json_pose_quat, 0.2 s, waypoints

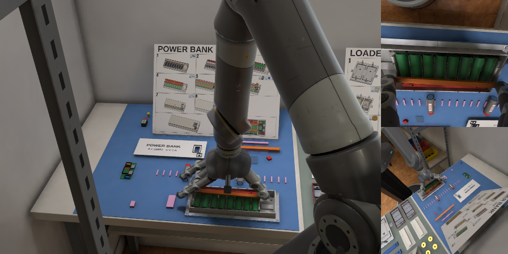R 506 -124 40, 17 -13 -98, 71 70 3, 152, tips 0 -99 173, 30 123 158, 0 102 172, -30 125 157. Base. Camera -150 449 860, 67 -47 -57, -60 -79 -5
{"arm": {"position": [0.506, -0.124, 0.040], "rotation": [0.103, 0.384, 0.917, -0.027], "gripper": 0.152, "thumb": [0.000, -0.099, 0.173], "index": [0.030, 0.123, 0.158], "middle": [0.000, 0.102, 0.172], "ring": [-0.030, 0.125, 0.157]}, "base": [0.000, 0.000, 0.000]}

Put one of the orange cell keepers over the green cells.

{"arm": {"position": [0.506, -0.123, 0.040], "rotation": [0.103, 0.383, 0.918, -0.027], "thumb": [0.000, -0.093, 0.176], "index": [0.030, 0.125, 0.157], "middle": [0.000, 0.093, 0.177]}}
